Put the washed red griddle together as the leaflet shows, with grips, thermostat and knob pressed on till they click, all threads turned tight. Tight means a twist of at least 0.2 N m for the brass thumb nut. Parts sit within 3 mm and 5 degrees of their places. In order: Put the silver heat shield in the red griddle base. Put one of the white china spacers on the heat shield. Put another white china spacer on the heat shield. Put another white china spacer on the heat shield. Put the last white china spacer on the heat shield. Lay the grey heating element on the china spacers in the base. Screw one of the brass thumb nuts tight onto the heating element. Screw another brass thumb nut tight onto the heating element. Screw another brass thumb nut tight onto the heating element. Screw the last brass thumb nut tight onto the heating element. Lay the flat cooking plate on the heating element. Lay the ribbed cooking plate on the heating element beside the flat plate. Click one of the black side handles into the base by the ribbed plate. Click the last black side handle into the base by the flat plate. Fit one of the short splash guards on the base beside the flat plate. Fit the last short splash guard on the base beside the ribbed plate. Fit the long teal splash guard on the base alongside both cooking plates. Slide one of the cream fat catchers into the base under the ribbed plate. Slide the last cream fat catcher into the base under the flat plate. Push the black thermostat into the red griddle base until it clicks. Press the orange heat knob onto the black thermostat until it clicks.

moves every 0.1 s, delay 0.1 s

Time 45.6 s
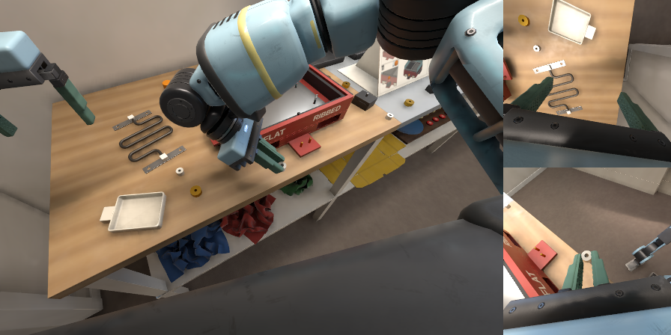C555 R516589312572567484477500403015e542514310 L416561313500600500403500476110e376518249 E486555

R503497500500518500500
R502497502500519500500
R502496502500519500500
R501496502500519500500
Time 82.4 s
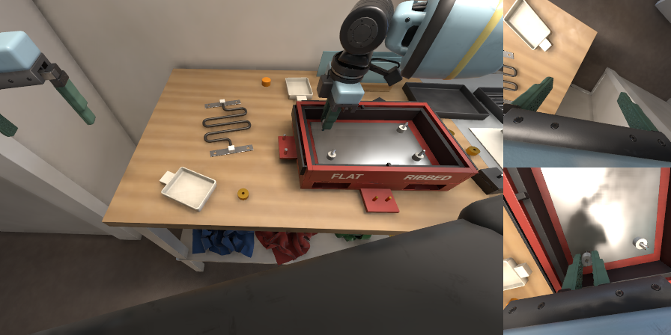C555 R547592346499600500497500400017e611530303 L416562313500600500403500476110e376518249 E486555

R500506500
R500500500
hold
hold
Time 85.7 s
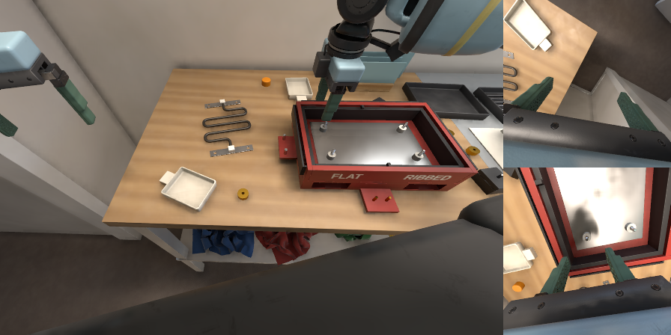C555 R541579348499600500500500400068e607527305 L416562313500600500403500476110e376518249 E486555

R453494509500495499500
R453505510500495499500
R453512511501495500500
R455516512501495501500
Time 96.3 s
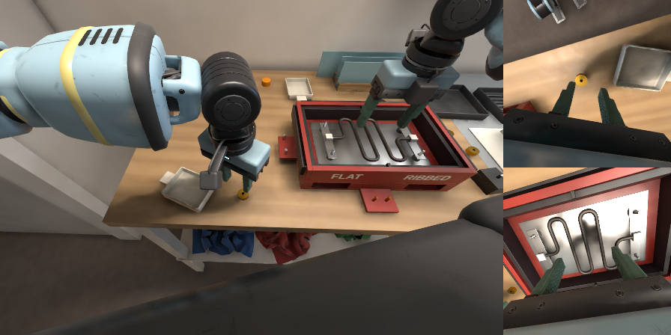C555 R572581334499600499600501498080e630534285 L493594305499600500414500550040e420529284 E486555

hold
hold
hold
hold
L499509499500500499500
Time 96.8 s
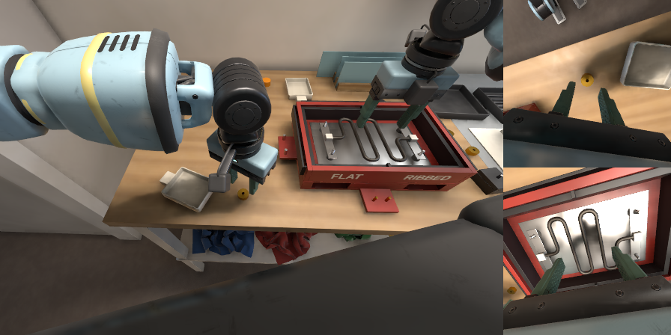C555 R572581334499600499600501498080e631534285 L495595305500600500415500552040e423529284 E486555

L499519499
L499521499
L500517499
L500515499501500500500
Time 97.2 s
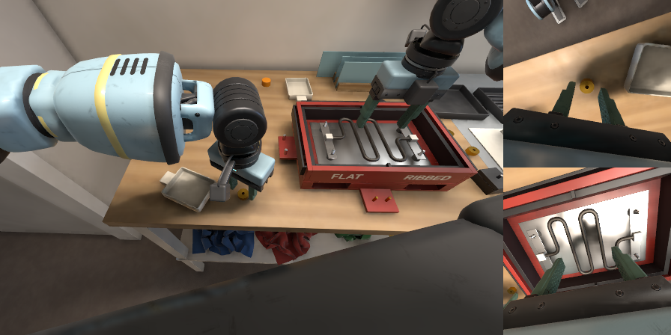C555 R572581334499600499600501498080e631534285 L495602304500600500415500552040e422533285 E486555

L500513500
L500507500
hold
hold
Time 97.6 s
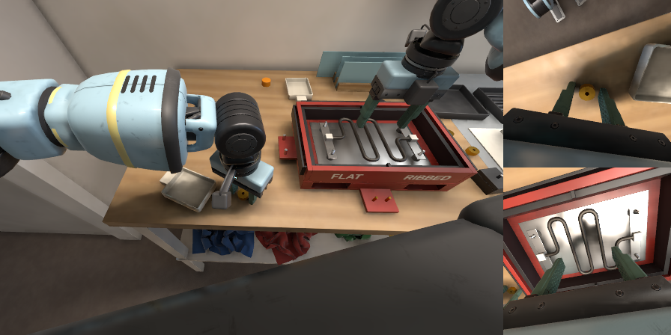C555 R572581334499600499600501498080e631534285 L495607304500600500415500552040e422536285 E486555

L500500500500500500460
hold
hold
hold
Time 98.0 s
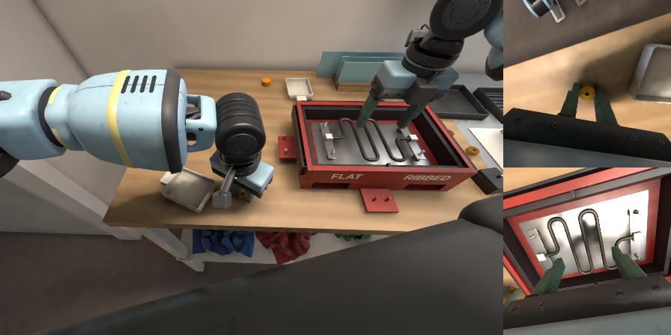C555 R572581334499600499600501498080e631534285 L495607304500600500415500552025e422536285 E486555

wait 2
R497488495 L496488500e495489498
R493475490 L491476501500499500500
R490466486 L478470501500496500500
R490464484500500499500 L466470502499493500500
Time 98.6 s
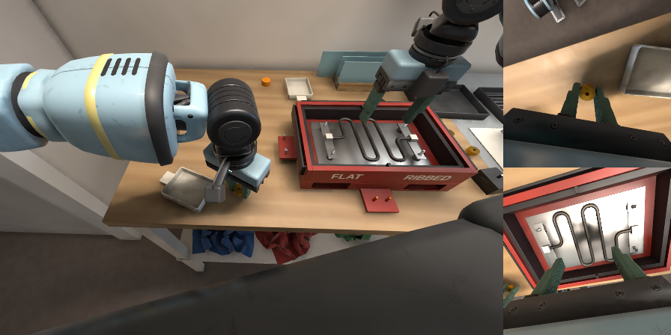C555 R570574331499600499600501498080e630532285 L492600304500600501414500551025e420532284 E486555

R492470487 L459471503499493500500
R494479491 L456472503500493500500
R497490496500500500500 L455473502500492500500e464485478
R499497499e500495499 L455474502500491501500e466485476
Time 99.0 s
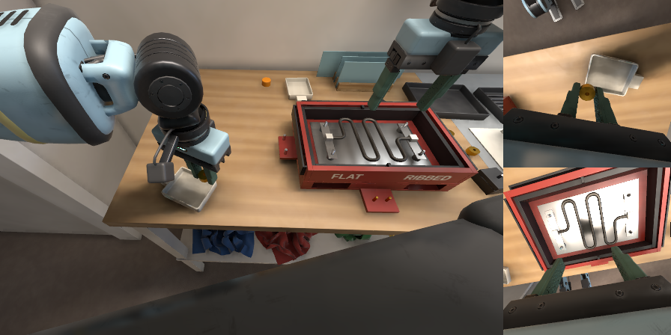C555 R567562327500600500600500498080e629528286 L474587305501600501409501541025e405526277 E486555

L454475503500491501500e469488476
L454476503500492500500e469491474
L453479503500492500500e472493474
L452481503499491500500
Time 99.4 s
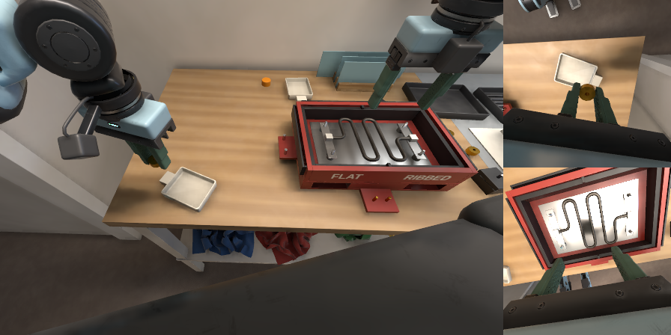C555 R567562327500600500600500498080e629527286 L454576306501600501404501529025e390521266 E486555

L453482503499491500500
L455485503500492501500
L464489502500494501500
L475493502500495500500
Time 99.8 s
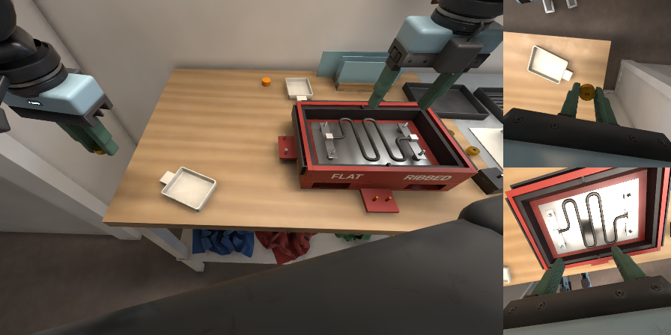C555 R567562327500600500600500498080e629527286 L433569307501600500401501516025e379520255 E486555

L487496501
L496499500
hold
hold
hold
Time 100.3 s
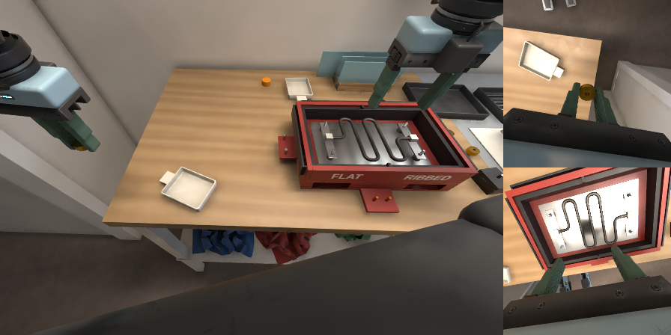C555 R567562327500600500600500498080e629527286 L428568308501600500401501513025e376520251 E486555

B500498499
B499495499
B498493498
B497491498
B497488497
